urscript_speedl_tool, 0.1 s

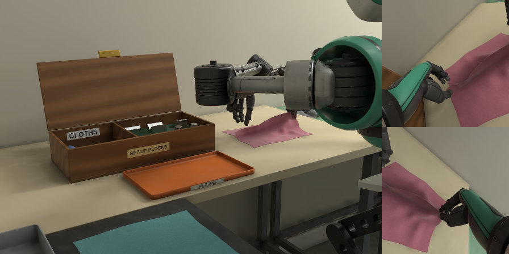R 356 366 1494, -1 100 2, -50 -2 87, 0, tips 15 37 124, 24 48 125, 6 48 125, -10 43 56, -22 42 51. L 171 370 1395, 0 100 2, 45 2 -89, 22, tips 15 -28 125, 24 -65 125, 6 -65 125, -10 -41 66, -22 -40 59. Base. Camera 434, 0 27 96, 100 1 0

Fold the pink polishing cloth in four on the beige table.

speedl(in_tool([0.000, 0.000, 0.000, 0.00, 0.00, 0.00]), a=5) # right
rq_move(255) # right
set_thumb([0.000, 0.000, 0.000]) # right
set_index([0.000, 0.000, 0.000]) # right
set_middle([0.000, 0.000, 0.000]) # right
set_ring([0.000, 0.000, 0.000]) # right
set_little([0.000, 0.000, 0.000]) # right
speedl(in_tool([0.000, -0.001, 0.016, 0.00, 0.00, 0.00]), a=5) # left
rq_move(177) # left
set_thumb([0.000, 0.019, 0.000]) # left
set_index([0.000, -0.020, 0.000]) # left
set_middle([0.000, -0.020, 0.000]) # left
set_ring([0.000, 0.000, 0.000]) # left
set_little([0.000, 0.000, 0.000]) # left
set_base([0.000, 0.000, 0.00])
